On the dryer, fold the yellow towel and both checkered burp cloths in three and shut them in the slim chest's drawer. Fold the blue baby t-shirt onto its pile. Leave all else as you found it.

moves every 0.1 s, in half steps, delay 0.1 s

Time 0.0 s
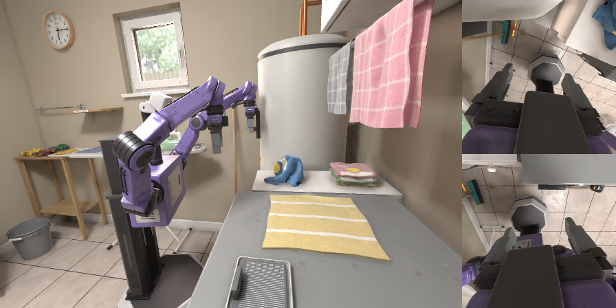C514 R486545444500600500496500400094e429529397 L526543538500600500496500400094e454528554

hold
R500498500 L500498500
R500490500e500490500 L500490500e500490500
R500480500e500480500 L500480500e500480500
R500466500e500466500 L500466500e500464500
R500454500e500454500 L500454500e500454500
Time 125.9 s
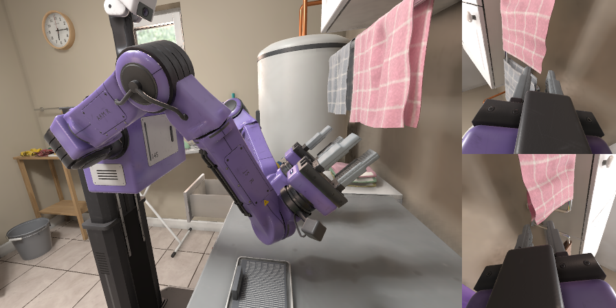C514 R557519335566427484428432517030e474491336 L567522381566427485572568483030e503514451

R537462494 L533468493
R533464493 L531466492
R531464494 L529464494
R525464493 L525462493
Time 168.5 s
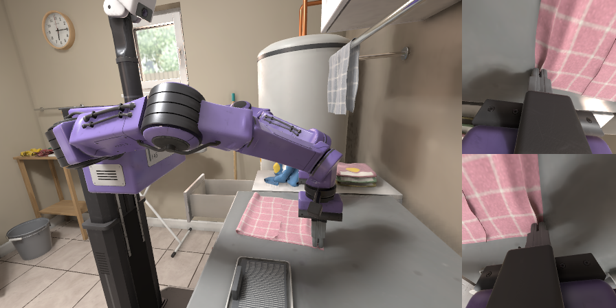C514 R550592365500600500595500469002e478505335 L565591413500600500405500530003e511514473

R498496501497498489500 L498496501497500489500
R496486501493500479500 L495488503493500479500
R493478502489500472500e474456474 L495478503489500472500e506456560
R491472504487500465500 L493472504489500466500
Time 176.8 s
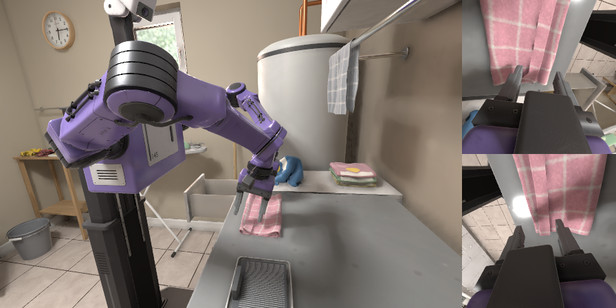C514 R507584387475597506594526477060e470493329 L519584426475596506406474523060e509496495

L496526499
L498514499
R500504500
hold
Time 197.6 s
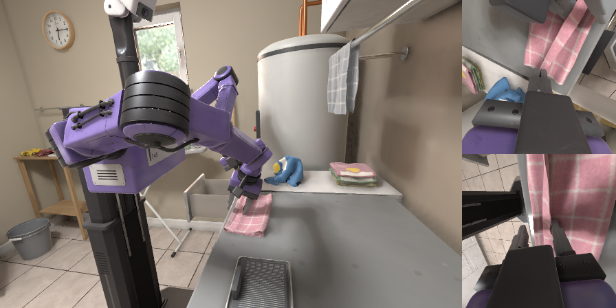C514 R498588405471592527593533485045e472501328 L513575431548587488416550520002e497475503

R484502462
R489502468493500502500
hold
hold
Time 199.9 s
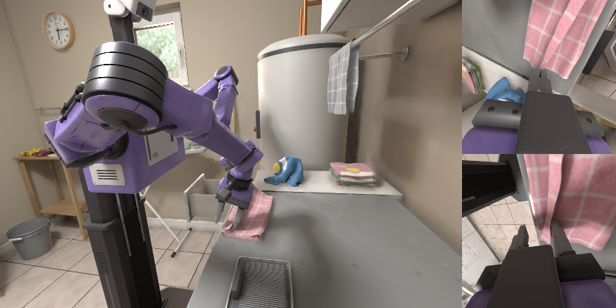C514 R491588387470595508592531478045e466493323 L513575431548587488416550520002e497475503

hold
hold
R502502501499500498491
R504504499498500493482
R507504498497500489500
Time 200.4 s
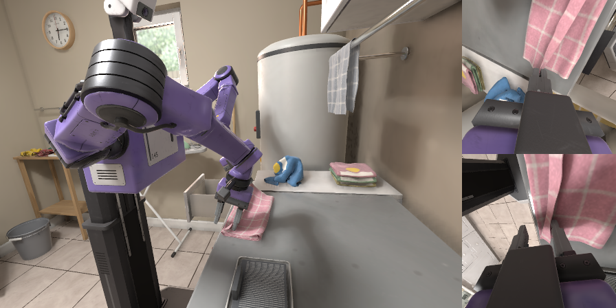C514 R491588387471595507593530478027e466493323 L513575431548587488416550520002e497475503

R509504496496500486491
R509504496496500486500
R511504497496500486492
R511504499498500487500
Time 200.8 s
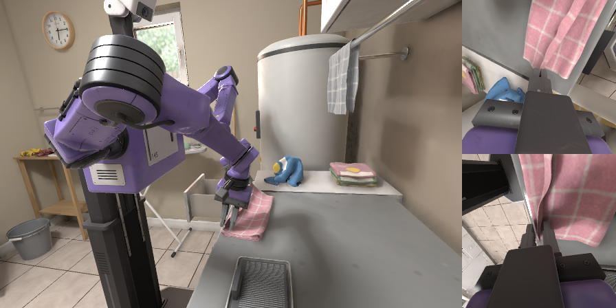C514 R492589386478598505595522477010e466491324 L513575431548587488416550520002e497475503

R511504499498500487495
R509502498498500487495
R509502496497500489500
R507500498498500491500
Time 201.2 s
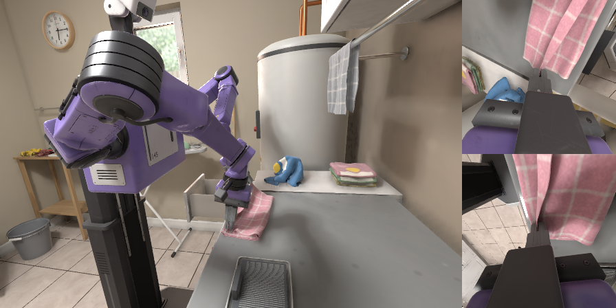C514 R494589386484599504596516477002e465490324 L513575431548587488416550520002e497475503

hold
hold
hold
hold
hold
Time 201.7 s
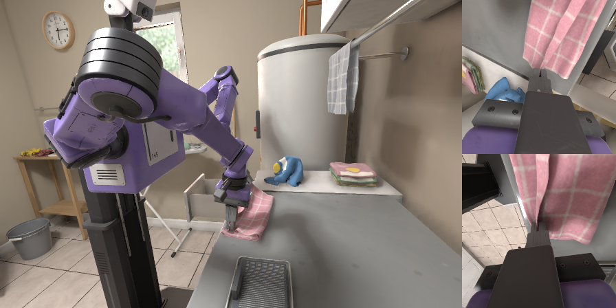C514 R494589386486599504596514477002e465489324 L513575431548587488416550520002e497475503

hold
R498494499498500493500
R498488499496500486500
R497478497493500475500e478470496 L498500501501500502500
R497468497491500466500 L496500501501500504500
R497464495490500462500 L493498502
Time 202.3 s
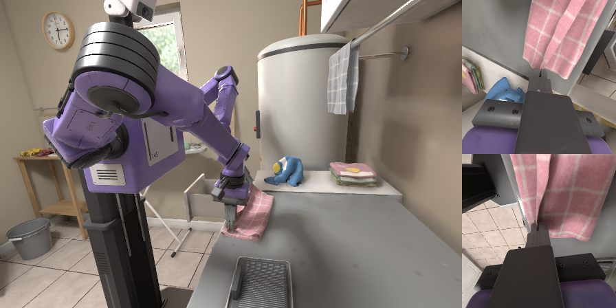C514 R494587386494600502597507476002e462486323 L513575431548587489415549521002e497475503

R500460494489500459500 L494498500501500504500
R502462492489500457500 L493500502502500507500
R505462491489500457500e470454510 L493502502502500507500
R507462492489500457500e472458511 L495502503502500509500e504508507
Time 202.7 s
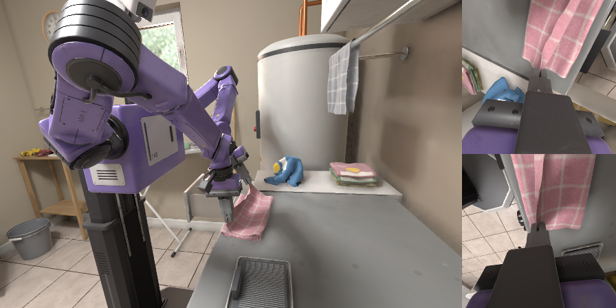C514 R494581385517598496596482477002e457478324 L512575431545589489414546521002e497475504

R509464492489500457500e476462512 L494502500502500507500
R509468492490500462500e482468513 L496502501502500507500
R506476493492500471500 L496502501
R503484497495500480500
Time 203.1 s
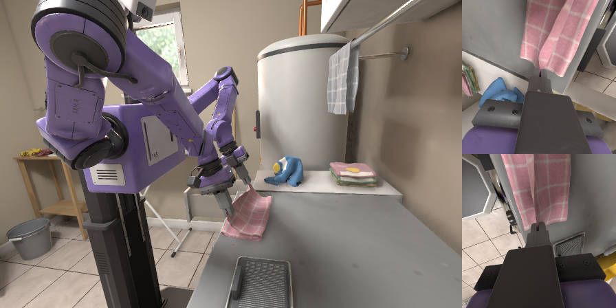C514 R495577384535593492591464478002e454473326 L512575432542590490412543521002e498476504

L498502499499500502500
hold
R501498498 L500500500
hold
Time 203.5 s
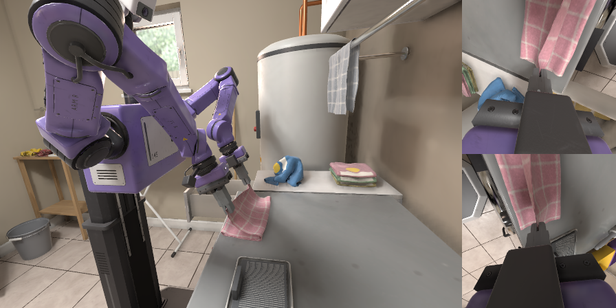C514 R495575383541591491588458478002e454472327 L511575432541591490412542521002e498476505

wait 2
R500500500
R500502500 L500502500
Re511494505 Le506496493
Re521488508 Le512490489
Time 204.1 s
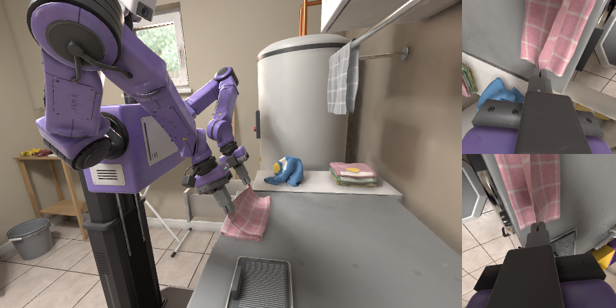C514 R495575383541591491588458478002e454472326 L511575432541591490412542521002e498476505

Re528482510 Le518484482
Re534480512 Le521480479
Re538480511 Le523478478
Re540480512 Le524478476
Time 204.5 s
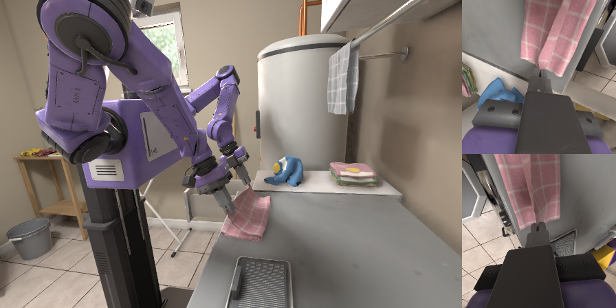C514 R495575383541591490588458478002e458469328 L511575432541591490412542521002e501473502

Re538480511 Le523478478
Re536482511 Le521480479
Re531486509 Le518484482
R500498500e525488507 L500498500e515486485
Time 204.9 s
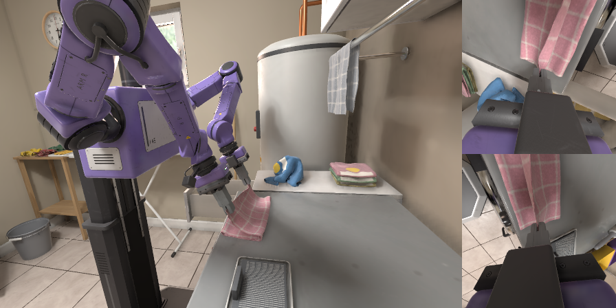C514 R495575383541591490588458478002e464466330 L511575432541591490412542521002e504470499

Re517492505
hold
hold
hold
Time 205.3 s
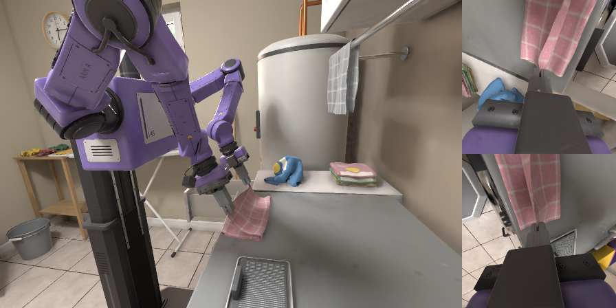C514 R495575383541591491588458478002e466465330 L511575432541591490412542521002e505469497

hold
R496502499497500495500 L497502503499500496500
R494506498495500488500 L493506504497500489500
R490512499493500481500 L488512507495500480500
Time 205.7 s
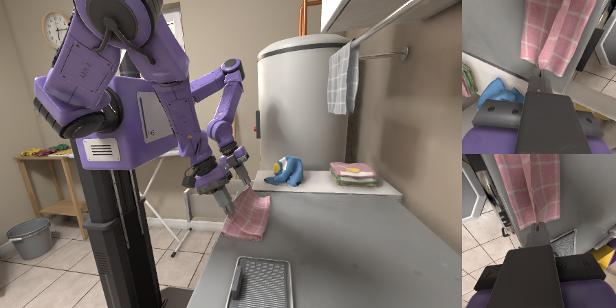C514 R495575383543590490587456479002e466465331 L511575432542590490413544521002e506469497

R487516500491500472500 L484516506493500473500
R487520502491498468500 L481520507493500467500
R486522504492498464500 L482522505492500464500
R488524505492498464500 L484522506492500464500
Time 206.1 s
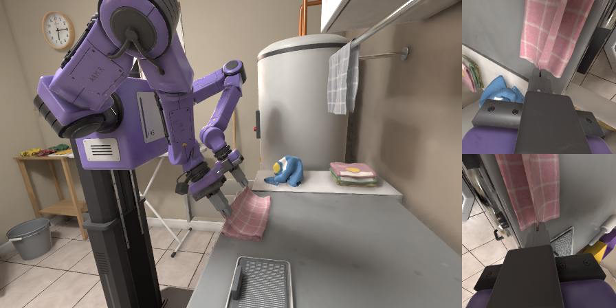C514 R493578383555582486580443481002e472470337 L509578433555582487420557520002e508473491

R488526505492500464500e553568555 L484524506492500464500
R489526503492500464500 L486524506492500464500
R489526503492500464500 L486526506491500466500
R491524504492498469500 L489522503492500471500
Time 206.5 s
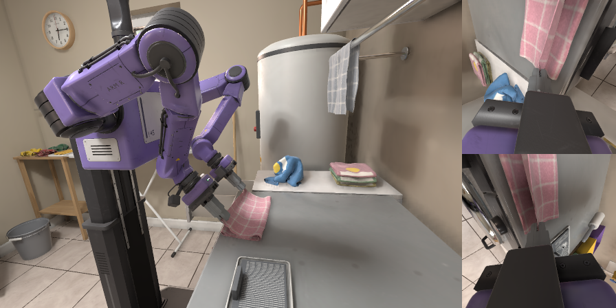C514 R492582384569570483568429484002e480480345 L507582434569570484432571517002e510481481

R493520504493498475500 L491518502493500475500e507560460
L496512501
R496508501498500491500 L498506501
L498502501499500496500
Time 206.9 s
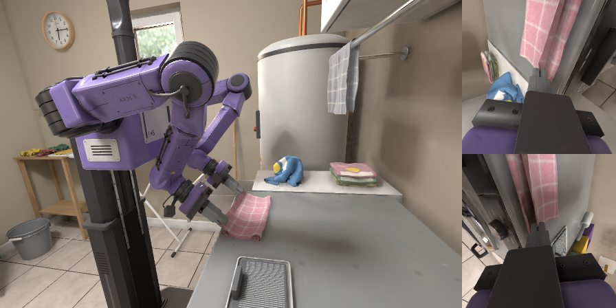C514 R491585384576562481560421486002e483488350 L506584434576562482440578514002e511488476

hold
R500500500 L500500500
hold
hold
R498500499499500498500 L499502502501500498500
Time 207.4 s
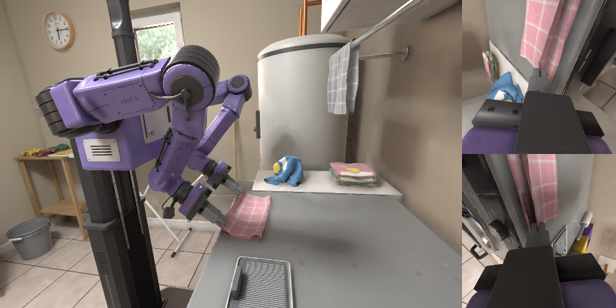C514 R491585384577562482560421486002e483489351 L505584434577562482440579514002e511489476

R496500499 L497502503499500498500
R490502497497500495500 L496504505499500496500
R488504497498500493500 L494504507498500493500
R488506497498500493500 L496504507498500491500
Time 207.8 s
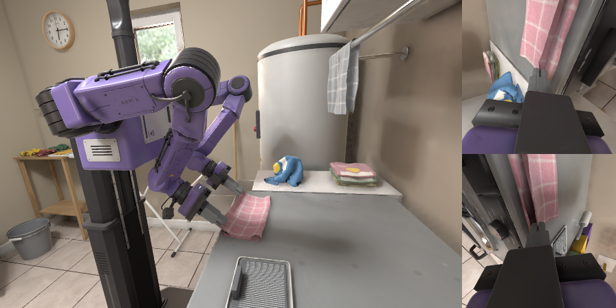C514 R490585384578560481558420486002e484490352 L505585434578560481441580514002e511490475

R490506497498500493500 L496504507
L498504506
hold
R497500497
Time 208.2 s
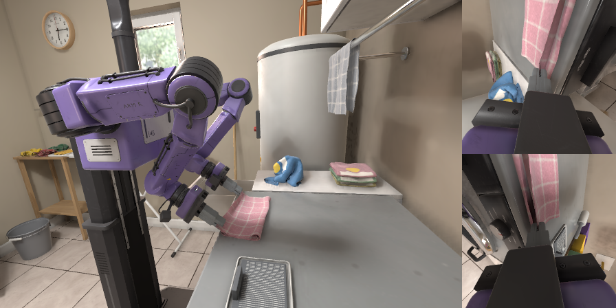C514 R489586384580557481556418487002e484493353 L504585435579558480444582514002e511493474

R497500497
hold
hold
R497504497500502506508 L499502504501498502508
R495506496503502511514 L496504505504498507514
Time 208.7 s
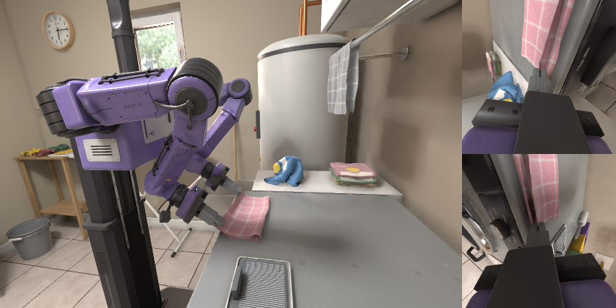C514 R488586384579558481556418487010e484493353 L504586435579558481444582514009e511493474

R494508500505502520500 L491504504504500516500
R489508501506500529500 L486506504506500523500
R484508504508500536500 L482504505508500529500
R481504507510500538504 L479502507509500532504
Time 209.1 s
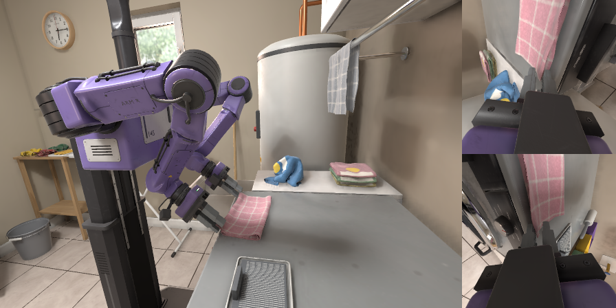C514 R487587384572567482565426485016e483488350 L503586436574565482436576515016e511489476

R481502507512500539500 L477500506509500534500
R484502506511500541500 L479498507508500536500
R486500504511500541500 L484494506508500536500
R488496505511500541500 L488492505508500536500
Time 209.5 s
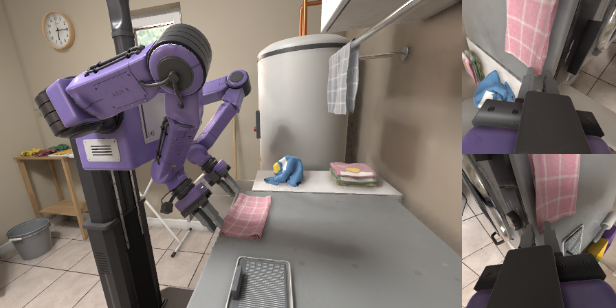C514 R485588384557581485579442481020e479480344 L500586437561578486424562519020e510482481

R491490504511500541500 L490490505508500536500e490456557
R491486504511500541500 L491486504508500536500e489458559
R493482504512500539500 L490482505508500536500
R493478504512500539500 L493478504508500536500
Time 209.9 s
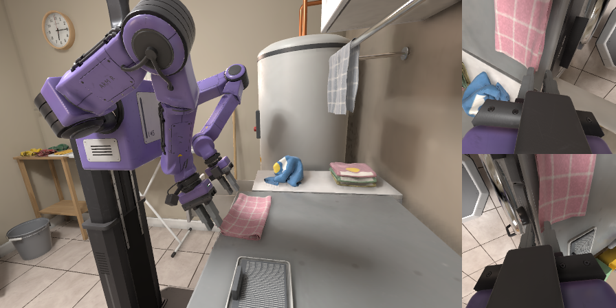C514 R483586385536593490590462479020e474472337 L498584438544590490413545521020e508475490

R493474502510500538500 L494476505508500538500
R498468501510500536500 L497472503510500538500
R505460497510500536500e455460468 L504464501509500540500
R512452495511500534500e452468463 L511456497509500540500
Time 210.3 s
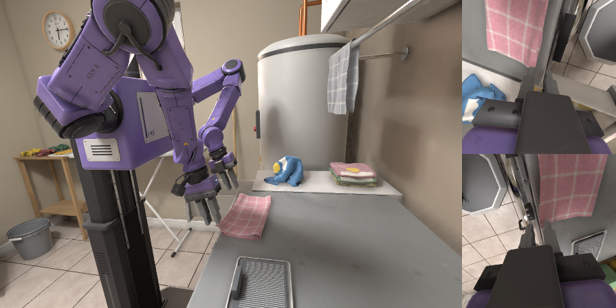C514 R482582385520598494595479478020e467465333 L498581439528596494407528523020e505469497

R520444489509500534500e450476456 L522448496509500540500
R522438488509500534500e454484458 L527444493509500540500
R522440488508500529500 L527446493506500535500
R517450490507500525500 L521454493504500528500
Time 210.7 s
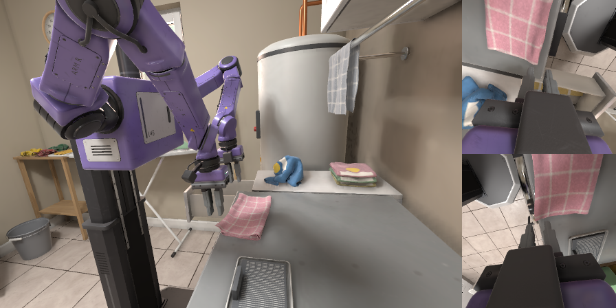C514 R486573383504600498597496477020e460462327 L501573438508600499403508523020e502465504

R512466495506500516500 L514470496503500520500
R505482497
hold
hold
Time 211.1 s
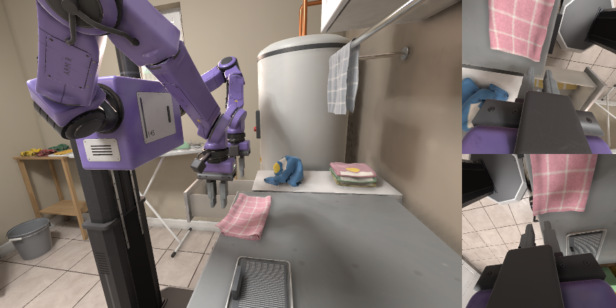C514 R487569382497600501597503477020e458462324 L503569437500600500403500523020e501465506

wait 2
L502500499500492500500
L507500498500484500504
L511500497501470498500
L516502496501460498500
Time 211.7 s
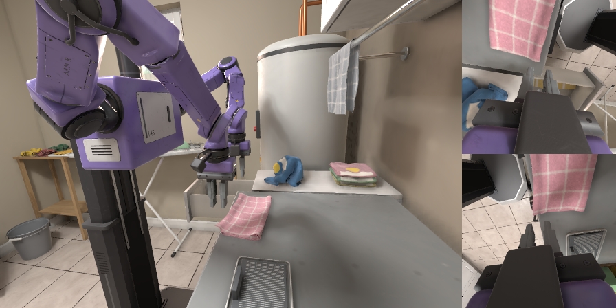C514 R487569382497600501597503477020e458462324 L504569437500600500402500519024e501465505

L516504494500452500500e501492484
L517506492500448500504e501494484
L517506492500448500500e501496484
L517506492500448500503
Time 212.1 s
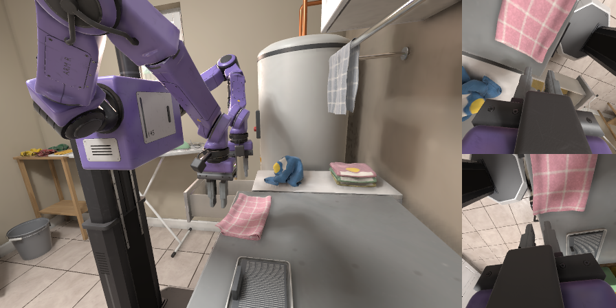C514 R487569382497600501597503477020e458462324 L506570436500600500400500495028e501464503

L519506493500448500500
L517508492500446500500
L517510492500446500500
L517510492500446500504e501494475
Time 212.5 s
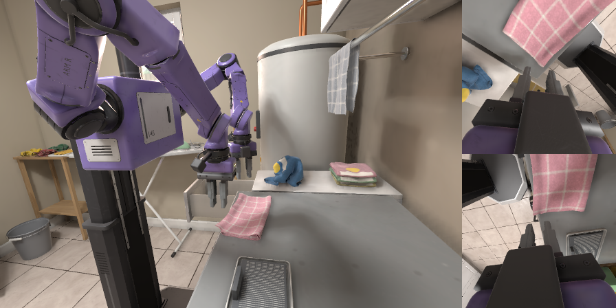C514 R487569382497600501597503477020e458462324 L509571435500600500405500468031e501462499

L516512494500446500500e502496478
L516512494500446500500
L515516492498448501500
L515520492498448501504
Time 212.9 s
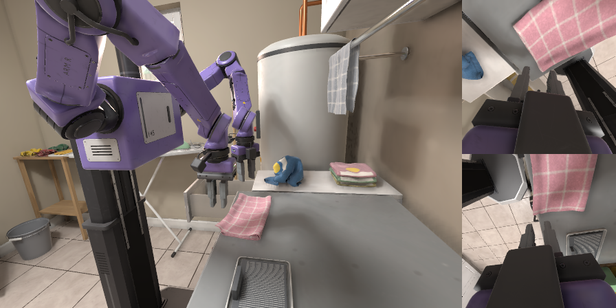C514 R487569382497600501597503477020e458462324 L511573434500600500418500443035e501462495

L515524490496448501500
L513530491498448501500e507508477
L515534492495448503500
L513540491497448503504
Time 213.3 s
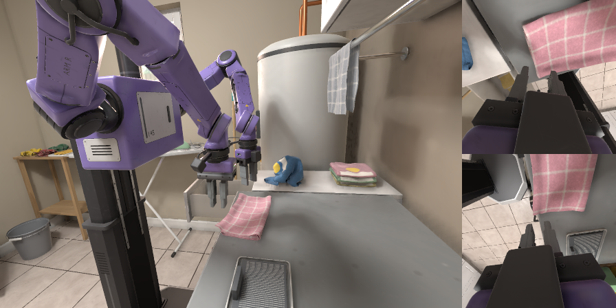C514 R487569382497600501597503477020e458462324 L513576433499600499436498423039e502462492

L513544491495448503500
L513544491498448501500
L511540491498454501500
L510532493498464501500
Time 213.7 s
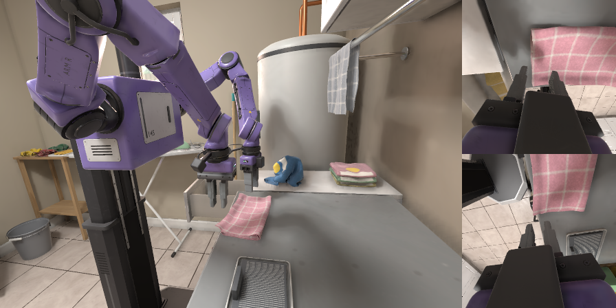C514 R487569382497600501597503477020e458462324 L515583432498600496459496409043e504465487

L506522495498476501500
hold
hold
hold
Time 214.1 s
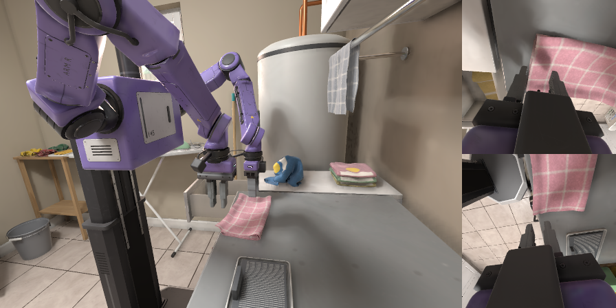C514 R487569382497600501597503477020e458462324 L516586431498600495471495404043e504466485

L500500500
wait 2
L500504500
L499508502
L501514502
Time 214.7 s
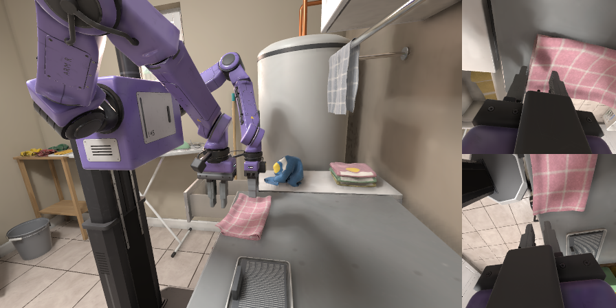C514 R487569382497600501597503477020e458462324 L516587431498600495472495404043e504466484

L501518502
L501522502e507516496
L501524502e507516496
L502522501e507516496
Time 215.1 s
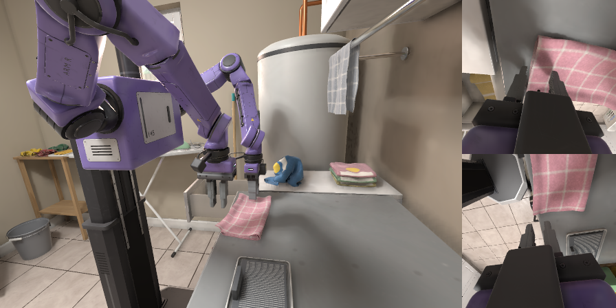C514 R487569382497600501597503477020e458462324 L516589431498600495471495404043e505468484

L502518501e506512495
Le503506497
hold
hold
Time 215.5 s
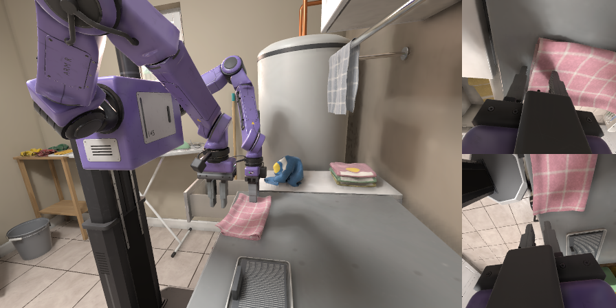C514 R487569382497600501597503477020e458462324 L517591431498600495471495404043e506469483

hold
L499504502500500500495
L500504500
hold
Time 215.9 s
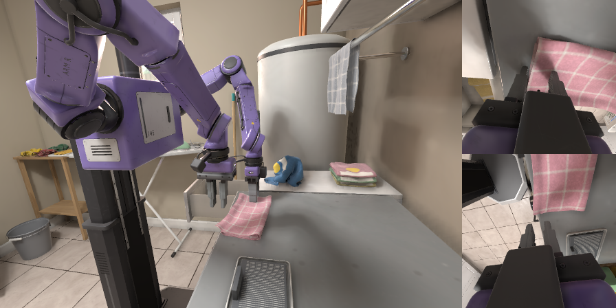C514 R487569382497600501597503477020e458462324 L517591431498600495472495404038e506469483

L498504499
L498504499500500500492
L499504498
hold
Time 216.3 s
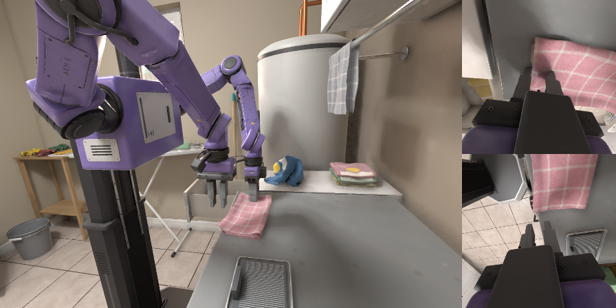C514 R487569382497600501597503477020e458462324 L517591431498600495472494404030e506469483

hold
L498504499500500500494
hold
hold
L500504500
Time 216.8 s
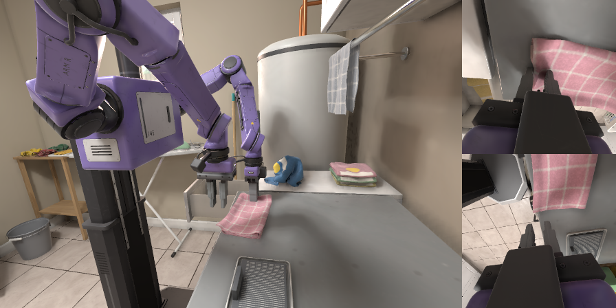C514 R487569382497600501597503477020e458462324 L517591431499600494472494404024e506469483

L500504500502500501494
L498504499
L498504499
hold
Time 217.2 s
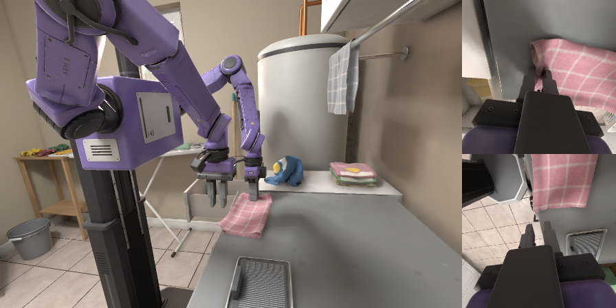C514 R487569382497600501597503477020e458462324 L517591431499600495472495404018e506469482

hold
hold
L500504500500500500493
hold
L500504500
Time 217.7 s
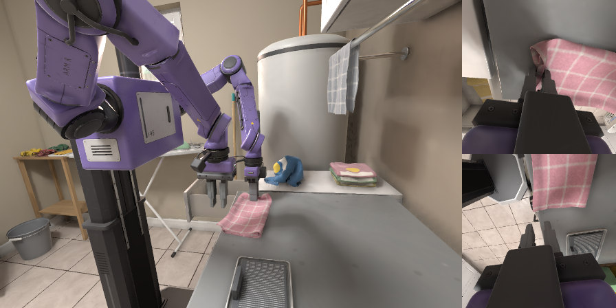C514 R487569382497600501597503477020e458462324 L517591430499600495471494404013e506469482

hold
L498504499502500501495
hold
L499504498
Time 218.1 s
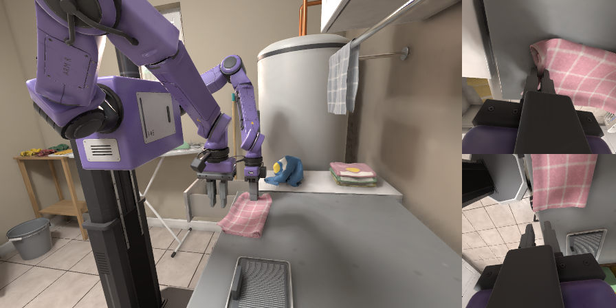C514 R487569382497600501597503477020e458462324 L517591430499600495471495404010e506469482

hold
L499504498500500500495
hold
hold
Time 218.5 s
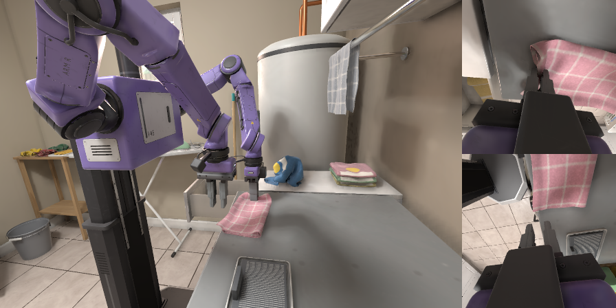C514 R487569382497600501597503477020e458462324 L517591430499600495471495404009e506469482

hold
L498498499504500499500
L498490499509500498500
L497474497514500496500
L497460495518500495500
